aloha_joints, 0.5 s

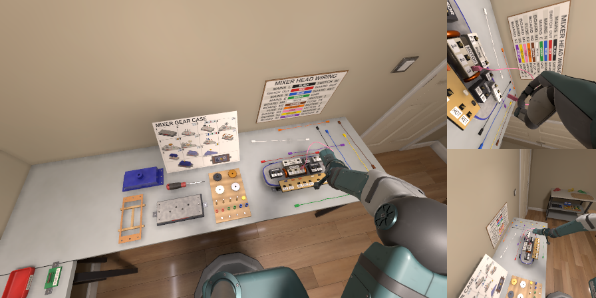R joints -54 52 95 -23 -50, 478 546 216, 63 8 -77, -3 100 8, 0, tips 17 42 106, 19 51 108, 7 46 62. Torso joints 813. Base. Head 82 58. Camera -50 241 931, 7 52 -85, 99 -14 0
[-0.941, 0.912, 1.660, -0.402, -0.872, 0.00, 0.017, 0.042, 0.106, 0.019, 0.051, 0.108, 0.007, 0.046, 0.062, 0.813, 0.000, 0.000, 0.000, 1.432, 1.014]

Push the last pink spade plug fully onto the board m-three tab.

[-0.897, 0.942, 1.591, -0.364, -0.875, 0.00, 0.023, 0.068, 0.084, 0.025, 0.027, 0.086, 0.007, 0.046, 0.062, 0.813, 0.000, 0.000, 0.000, 1.431, 1.014]
